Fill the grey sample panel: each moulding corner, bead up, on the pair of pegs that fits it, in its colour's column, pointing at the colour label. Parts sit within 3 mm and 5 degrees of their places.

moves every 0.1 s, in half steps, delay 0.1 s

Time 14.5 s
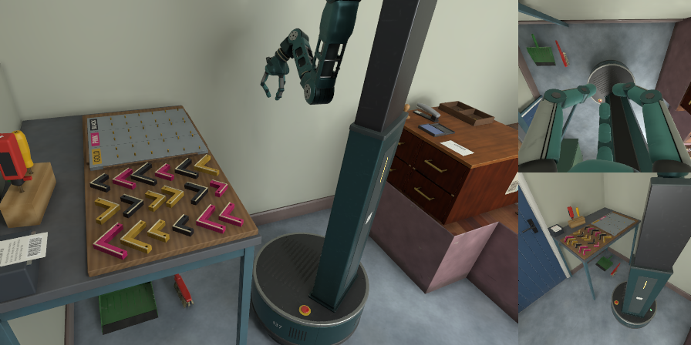C533 R519629601500600500600500493030t500476652i520512653m480512653e556601545

R499500498 B519502575
B519502575
B519502573
B518502572
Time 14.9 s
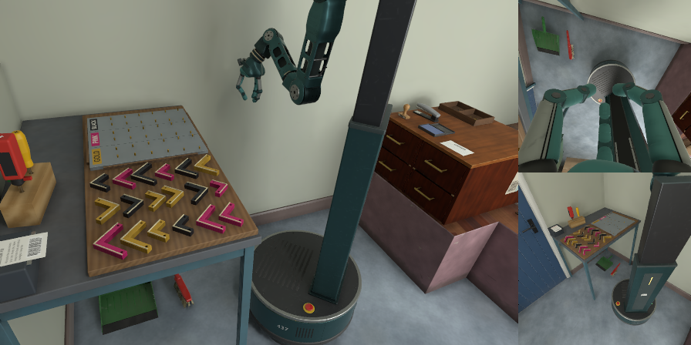C533 R494629589500600500599500516030t500476652i520512653m480512653e544601543

B517502567
B515502561
B513501553
B511501544
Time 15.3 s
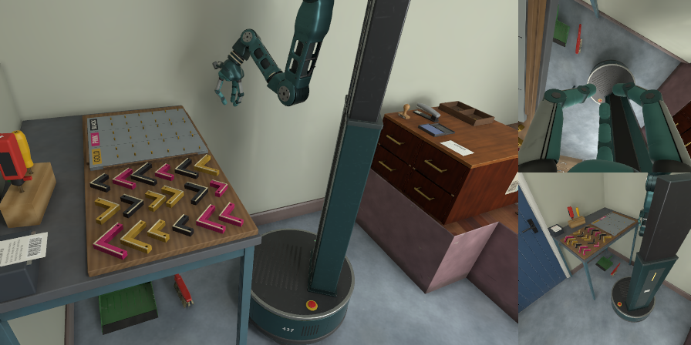C533 R477629576500600500594500534030t500476652i520512653m480512653e534601540

B508501534
R502500502 B505501523
B502501512
hold
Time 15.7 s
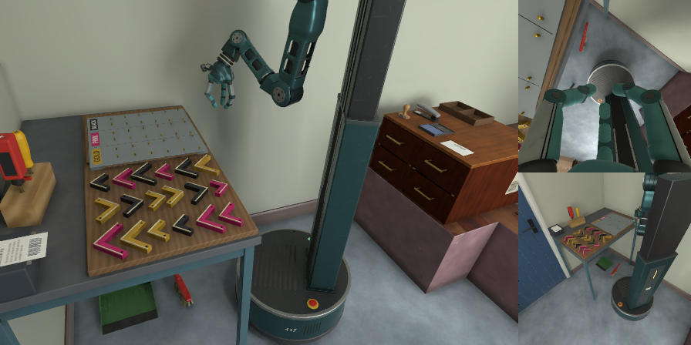C533 R471629570500600500591500541030t500476652i520512653m480512653e530601538

R502498502
hold
hold
hold
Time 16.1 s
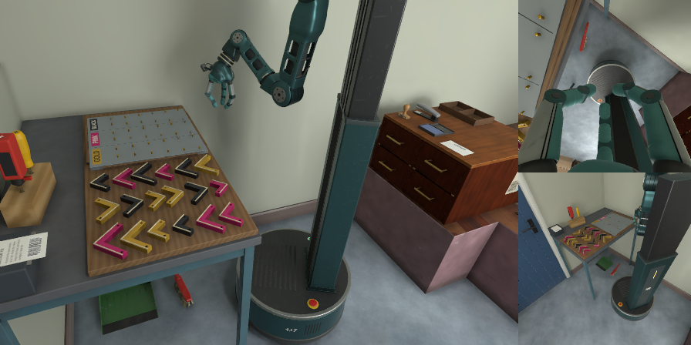C533 R471629570500600500591500541030t500476652i520512653m480512653e531601538

hold
hold
hold
B501500502
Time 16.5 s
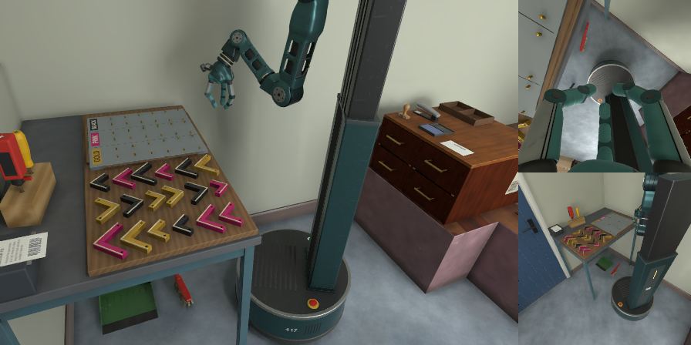C533 R471629570500600500591500541030t500476652i520512653m480512653e531601538

B504500510
B509500523
B515500537
B521501548
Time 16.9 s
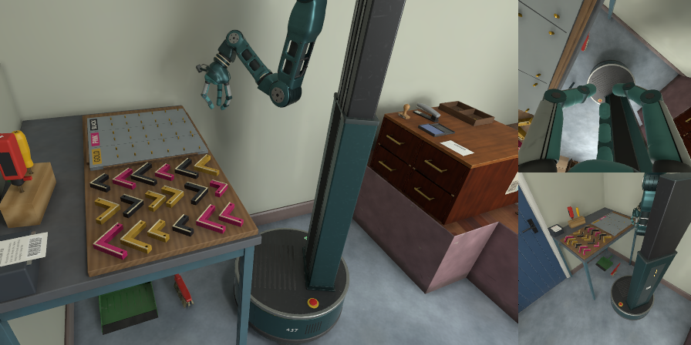C533 R465628564500600500588500548030t500476652i520512653m480512653e526601536

B525501556
R496502496 B527501560
B528501564
B528501566
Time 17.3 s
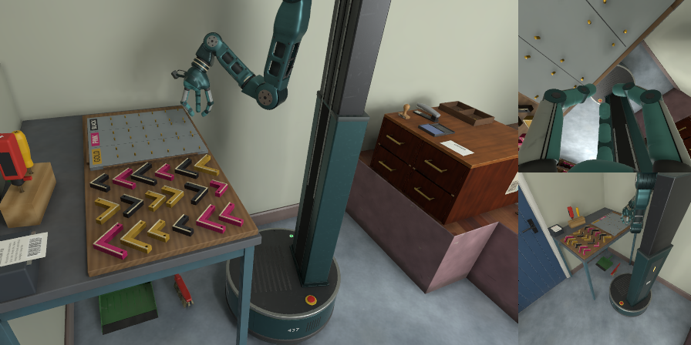C533 R447629543500600500577500564030t500476652i520512653m480512653e514601529

B526501564
B523501558
B519501549
R501498503 B515500536
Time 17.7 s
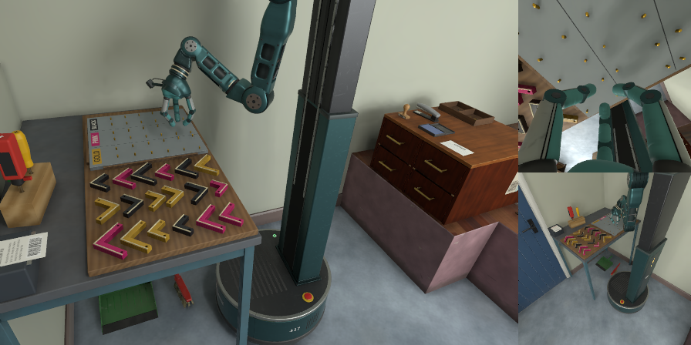C533 R436629523500600500564500577030t500476652i520512653m480512653e504601520

B509500523
hold
hold
R503498503
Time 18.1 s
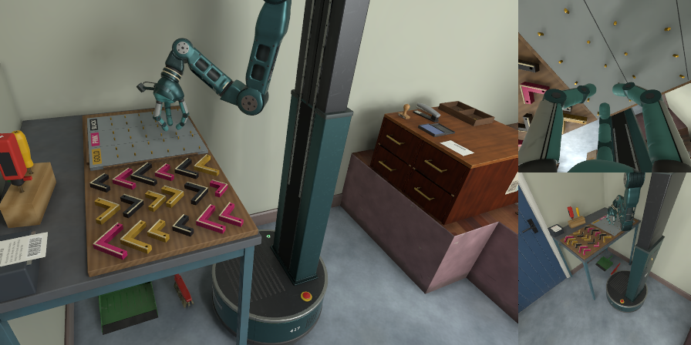C533 R434629519500600500561500579030t500476652i520512653m480512653e502601518

hold
hold
hold
hold
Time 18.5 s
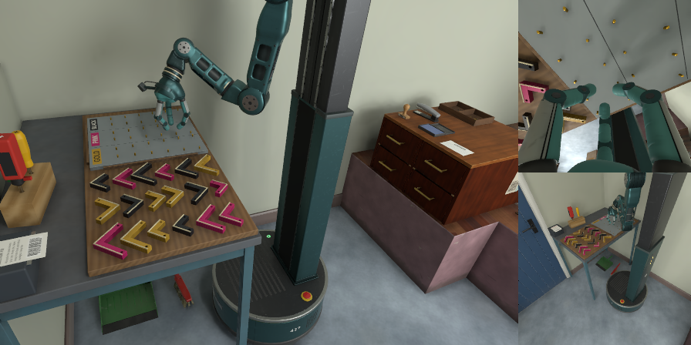C533 R434629518500600500561500579030t500476652i520512653m480512653e502601518

hold
hold
R500504500
R500510500
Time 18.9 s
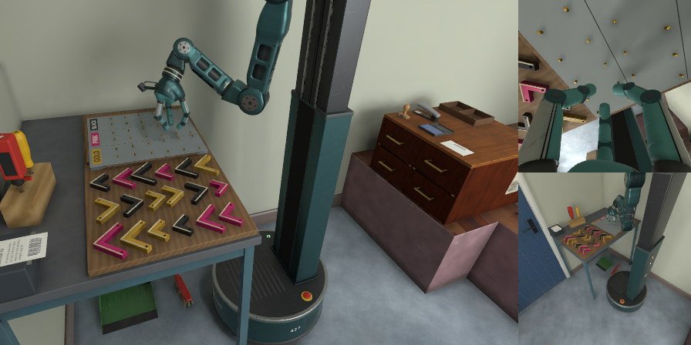C533 R434629518500600500561500580030t500476652i520512653m480512653e502601518

R500520500
R500528500
R500528500
R500524500
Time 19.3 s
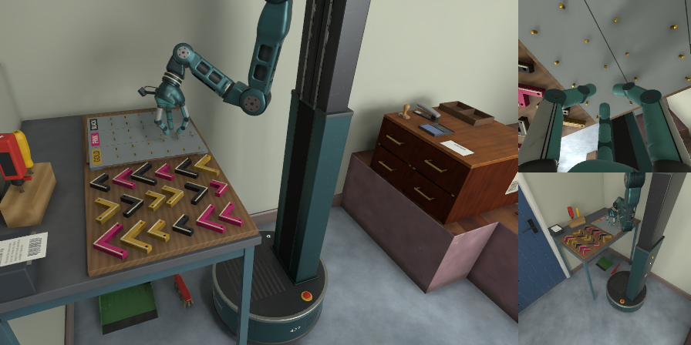C533 R434634518500600500561500580030t500476652i520512653m480512653e504602518

R500514500
R500506500
R500502500
hold
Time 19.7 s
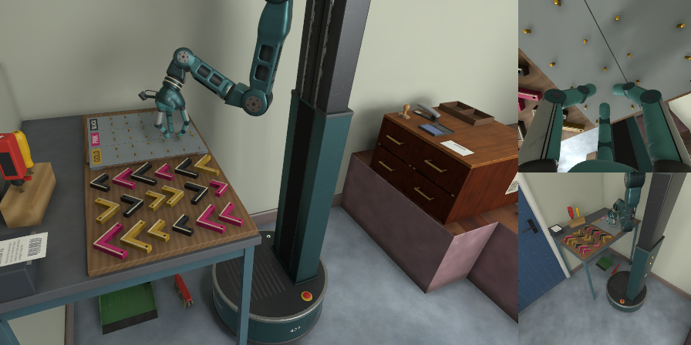C533 R434636518500600500561500580030t500476652i520512653m480512653e505602518

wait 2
R500498500
Re496512500
Re493522501
Re488530503
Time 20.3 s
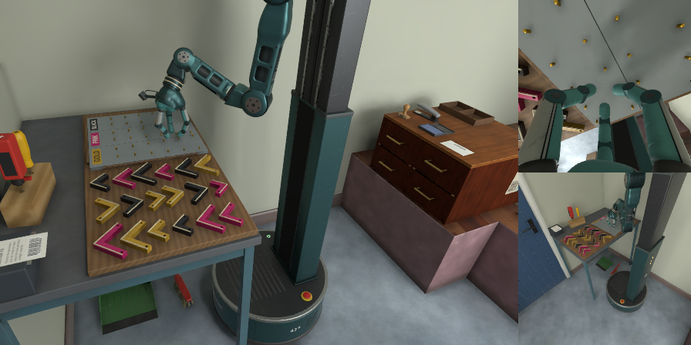C533 R434636518500600500561500579030t500476652i520512653m480512653e504604518

Re485532504
Re483534504
Re481536505
Re479536504
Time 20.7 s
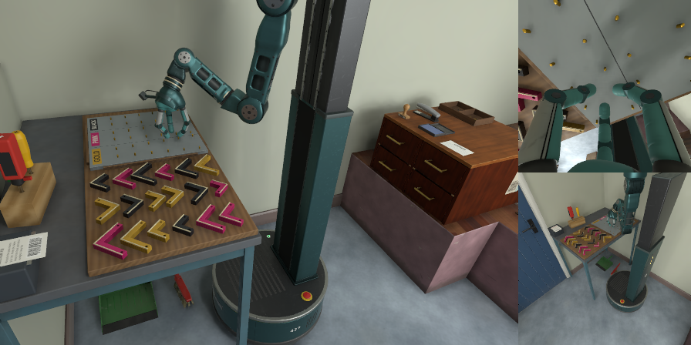C533 R434636519500600500561500580030t500476652i520512653m480512653e500611519

Re481532505
R500500500e482528505
Re486522503
Re490516502
